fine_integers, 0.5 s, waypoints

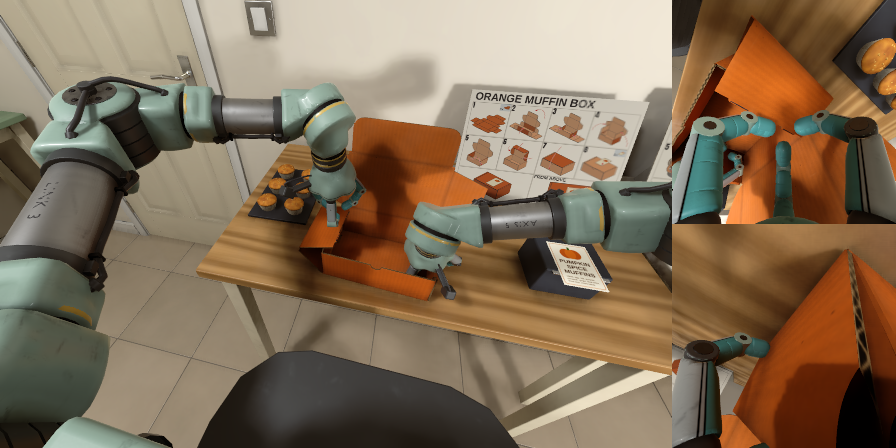R 544 -84 18, 48 -11 -87, 8 99 -8, 21, tips 0 -25 133, 14 7 130, -13 7 130. L 544 128 122, 22 -3 -98, 38 93 5, 24, tips 0 21 132, 17 -9 131, -16 -10 131. Base. Head 14 44. Camera 103 20 523, 70 17 -70, 24 -97 0
54411,-8362,1768,744,26368,-1359,2121,0,-2526,13263,1367,725,13009,-1350,673,13028,54410,12814,12156,5674,28650,115,2367,0,2125,13228,1657,-936,13119,-1635,-1010,13142,0,0,0,2451,7664

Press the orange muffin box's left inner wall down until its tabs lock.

54558,-8419,630,852,25848,-1464,2632,0,-1864,13251,1962,1098,13283,-1898,1119,13230,53093,13031,15036,13415,28240,132,2603,0,2097,13280,1778,-1025,13182,-1800,-1067,13249,-12,-12,-6,2453,7664
